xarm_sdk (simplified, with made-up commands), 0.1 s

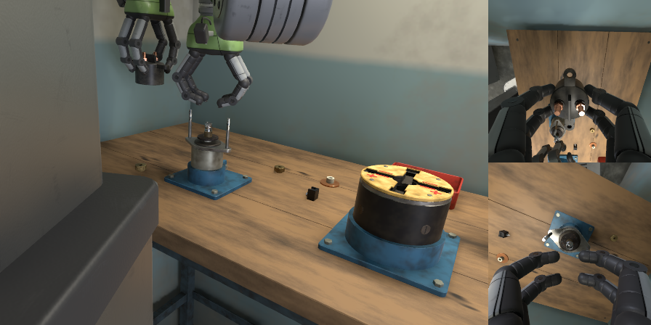R 478 -70 143, 1 0 -100, 9 100 0, 24, tips 18 -20 131, 18 20 130, -18 20 130, -18 -20 131. L 587 80 191, 0 1 -100, 87 -49 0, 43, tips 19 29 146, 18 -30 146, -18 -29 146, -18 29 146. Camera -175 -173 274, 94 6 -34, 9 -99 7
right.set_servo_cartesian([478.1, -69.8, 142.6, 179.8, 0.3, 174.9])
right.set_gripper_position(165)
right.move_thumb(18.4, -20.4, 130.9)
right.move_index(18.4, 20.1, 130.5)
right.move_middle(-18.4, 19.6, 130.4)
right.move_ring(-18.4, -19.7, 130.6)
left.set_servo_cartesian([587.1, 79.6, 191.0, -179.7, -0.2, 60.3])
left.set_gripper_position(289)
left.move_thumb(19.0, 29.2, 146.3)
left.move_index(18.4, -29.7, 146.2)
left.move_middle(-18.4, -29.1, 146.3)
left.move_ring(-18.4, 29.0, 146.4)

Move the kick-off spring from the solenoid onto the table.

right.set_servo_cartesian([477.8, -70.0, 136.9, 179.8, 0.3, 174.9])
right.set_gripper_position(163)
right.move_thumb(18.4, -20.3, 130.9)
right.move_index(18.4, 20.4, 130.6)
right.move_middle(-18.4, 20.4, 130.6)
right.move_ring(-18.4, -20.4, 130.6)
left.set_servo_cartesian([587.1, 79.6, 191.4, -179.8, -0.2, 60.3])
left.set_gripper_position(188)
left.move_thumb(17.8, 21.4, 144.4)
left.move_index(19.4, -18.7, 143.4)
left.move_middle(-17.4, -19.3, 144.3)
left.move_ring(-17.4, 19.0, 144.4)
